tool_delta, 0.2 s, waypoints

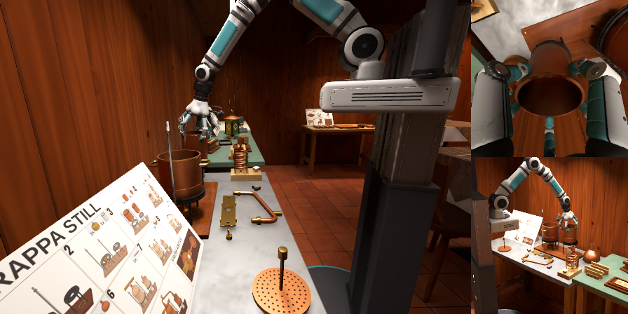R -181 147 926, -25 97 7, -91 -21 -35, 104, tips 0 -60 146, 58 -19 147, 35 48 147, -36 49 146, -55 -19 147. Base. Camera 425, 0 26 96, 100 2 0

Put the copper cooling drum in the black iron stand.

R499508506499499501485t500530493i457513487m474464486r525465488l541514486 B500500500
